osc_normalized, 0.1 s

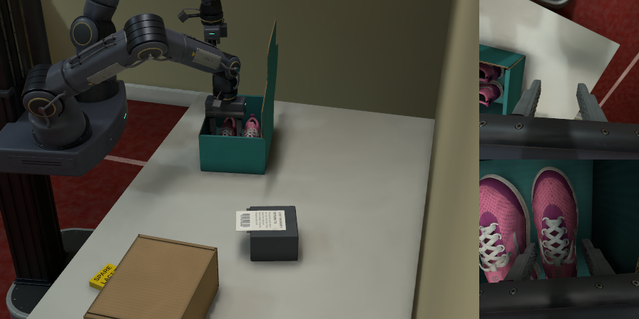R 502 -16 46, 0 0 -100, -100 1 0, 62. L 433 206 187, 0 0 -100, -15 99 0, 50. Base. Camera 776 -1742 1046, -12 84 -53, 99 13 -2

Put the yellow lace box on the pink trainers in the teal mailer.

[0.000, 0.000, 0.082, 0.000, 0.000, 0.000, -0.14, 0.000, 0.000, 0.000, 0.000, 0.000, 0.000, 0.10, 0.000, 0.000, 0.000]
